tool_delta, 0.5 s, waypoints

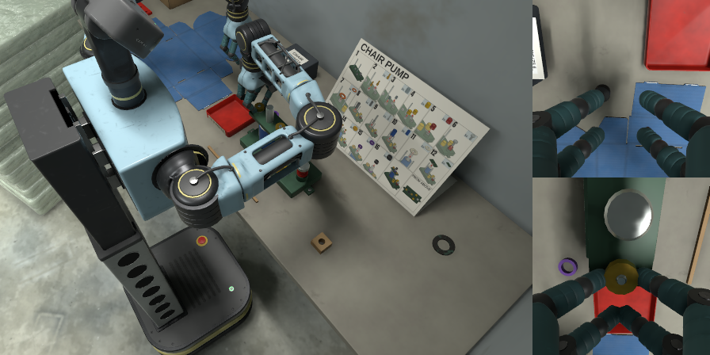R -30 843 816, 0 100 0, -75 0 -66, 19, tips 18 -17 130, 19 18 131, -19 3 129, -19 -7 129. L -78 839 1014, 0 100 0, -76 0 -65, 28, tips 18 22 131, 19 -22 131, -19 -23 131, -19 22 131. Base. Camera 999, 0 83 55, 100 0 0

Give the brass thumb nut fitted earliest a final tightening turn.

R500496500500500527485t501521490i498468483m500473481r500527482 L500500500500500500499t500500500i500500500m500501500r500500500
